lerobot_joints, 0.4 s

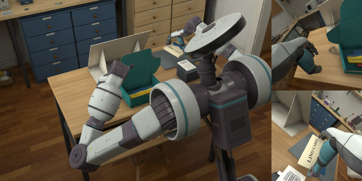R joints 73 44 -33 89 50 -75 12, 856 -344 976, 0 0 -100, 98 20 0, 119, tips 22 -25 145, 30 140 148, 6 140 149. L joints 51 43 -20 136 28 -112 63, 595 254 1005, 4 -8 -100, -91 -41 0, 52, tips 21 -22 153, 30 -94 154, 6 -94 154. Torso joints 463. Base. Camera -710 718 2101, 71 -34 -62, -45 -89 -2
{"right_j1.pos": 73.2, "right_j2.pos": 43.9, "right_j3.pos": -32.7, "right_j4.pos": 89.2, "right_j5.pos": 50.5, "right_j6.pos": -75.5, "right_j7.pos": 12.3, "right_grip.pos": 100, "right_thumb_x.pos": 21.7, "right_thumb_y.pos": -24.6, "right_thumb_z.pos": 145.3, "right_index_x.pos": 30.1, "right_index_y.pos": 139.9, "right_index_z.pos": 147.7, "right_middle_x.pos": 5.8, "right_middle_y.pos": 140.2, "right_middle_z.pos": 148.8, "left_j1.pos": 51.3, "left_j2.pos": 42.5, "left_j3.pos": -19.7, "left_j4.pos": 136.4, "left_j5.pos": 28.1, "left_j6.pos": -112.1, "left_j7.pos": 62.9, "left_grip.pos": 43, "left_thumb_x.pos": 21.3, "left_thumb_y.pos": -21.9, "left_thumb_z.pos": 152.7, "left_index_x.pos": 29.8, "left_index_y.pos": -94.1, "left_index_z.pos": 154.3, "left_middle_x.pos": 5.5, "left_middle_y.pos": -93.9, "left_middle_z.pos": 154.3, "t1.pos": 462.8, "forward.pos": 0.0, "left.pos": 0.0, "turn_left.pos": 0.0}

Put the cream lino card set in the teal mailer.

{"right_j1.pos": 74.1, "right_j2.pos": 41.4, "right_j3.pos": -35.3, "right_j4.pos": 94.5, "right_j5.pos": 55.3, "right_j6.pos": -77.1, "right_j7.pos": 6.8, "right_grip.pos": 100, "right_thumb_x.pos": 21.6, "right_thumb_y.pos": -5.4, "right_thumb_z.pos": 150.5, "right_index_x.pos": 29.8, "right_index_y.pos": 124.0, "right_index_z.pos": 153.0, "right_middle_x.pos": 5.8, "right_middle_y.pos": 131.3, "right_middle_z.pos": 150.6, "left_j1.pos": 51.2, "left_j2.pos": 42.5, "left_j3.pos": -19.8, "left_j4.pos": 136.5, "left_j5.pos": 28.0, "left_j6.pos": -112.0, "left_j7.pos": 63.0, "left_grip.pos": 43, "left_thumb_x.pos": 21.2, "left_thumb_y.pos": -21.9, "left_thumb_z.pos": 152.8, "left_index_x.pos": 29.9, "left_index_y.pos": -94.8, "left_index_z.pos": 154.2, "left_middle_x.pos": 5.6, "left_middle_y.pos": -94.0, "left_middle_z.pos": 154.3, "t1.pos": 463.8, "forward.pos": 0.0, "left.pos": 0.0, "turn_left.pos": 0.0}
